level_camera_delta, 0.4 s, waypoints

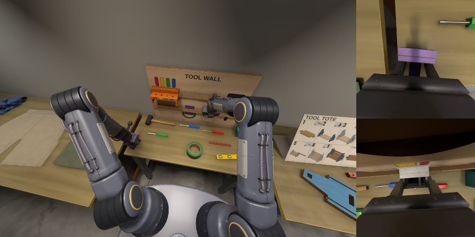R 224 645 588, 8 91 41, 98 0 -18, 57. L -315 762 432, 6 97 25, 97 0 -25, 48. Base. Camera 1548, 0 76 65, 100 0 0

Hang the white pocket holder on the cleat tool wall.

R500500500500499500511 L500500500499500499500 B501500500
